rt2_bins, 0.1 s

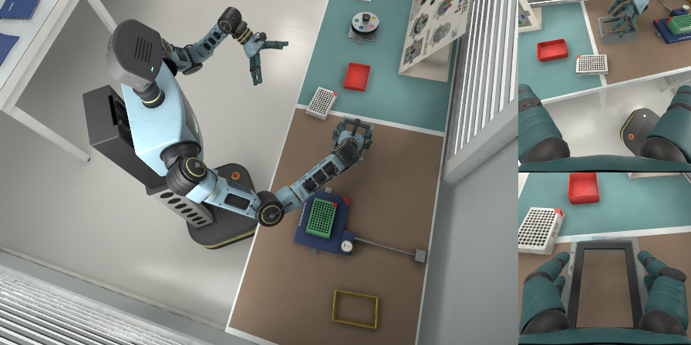R 657 -161 70, 49 56 -67, 76 -65 0, 92, tips 19 -55 132, 19 53 132, -19 67 128, -19 -67 127. L 456 151 200, 47 -57 -68, -77 -64 1, 112, tips 19 95 113, 19 -95 113, -19 -92 115, -19 93 114. Base. Camera 263 -648 1218, 1 38 -93, 94 -32 -12

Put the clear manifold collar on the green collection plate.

0 128 128 139 128 128 128 35 128 128 128 128 128 128 128 127 128 128 130 128 128 128 128 128 128 128 0 128 128 128 128 128 128 128 128 128 128 128 128 128 128 128
